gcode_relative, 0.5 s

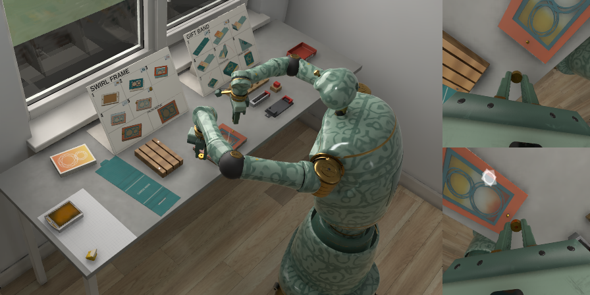R 580 -86 72, 0 0 -100, 56 -83 0, 20. L 616 173 68, 0 0 -100, -99 -16 0, 22. Base. Camera 92 1467 1542, 23 -66 -71, -91 -41 9

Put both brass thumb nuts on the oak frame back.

T1 G91 G1 X-5.3 Y17.0 Z2.2 A-0.1 B0.0 C-1.7 S11.5
T2 G91 G1 X1.4 Y-12.8 Z2.2 A-0.3 B0.0 C20.1 S12.3
